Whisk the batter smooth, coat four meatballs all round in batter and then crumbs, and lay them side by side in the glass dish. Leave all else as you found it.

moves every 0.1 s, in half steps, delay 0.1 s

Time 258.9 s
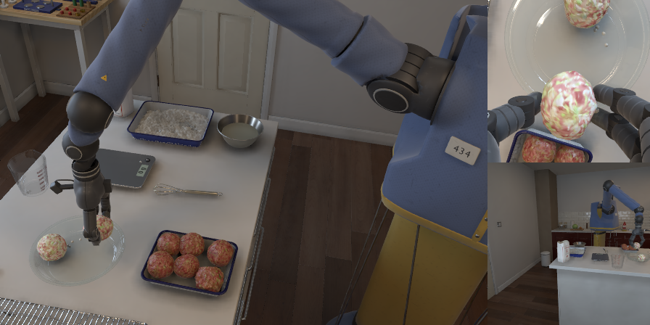C538 R421714452500600500489500599053t500461677i515537678m485537678e480558518

R504496502
hold
hold
hold
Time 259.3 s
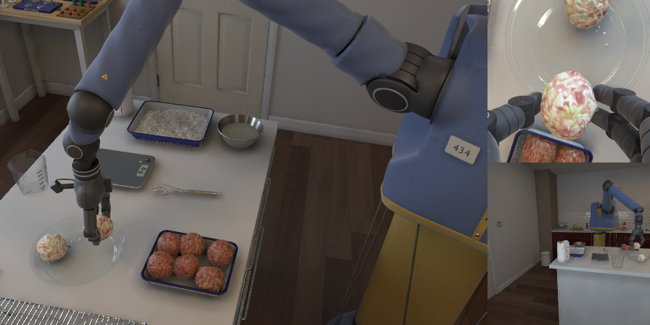C538 R421715451500600500489500599053t500461677i515537678m485537678e480558518

hold
R504494502
hold
R503494500
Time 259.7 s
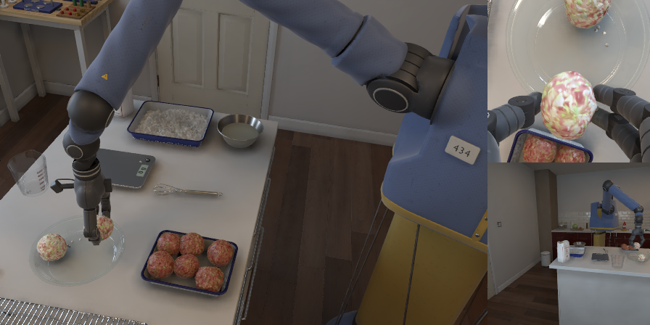C538 R421714452500600500490500599053t500461677i515537678m485537678e480558518

hold
hold
hold
hold
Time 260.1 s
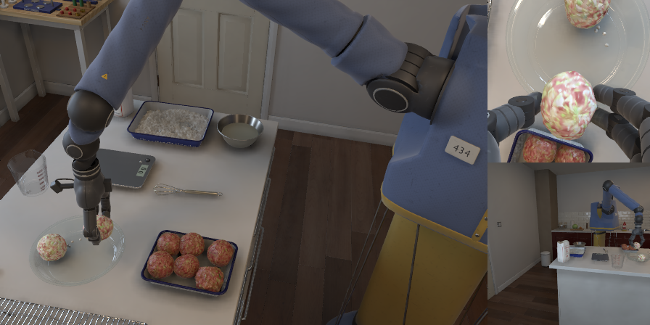C538 R421714451500600500490500599053t500461677i515537678m485537678e480558518

hold
hold
hold
hold
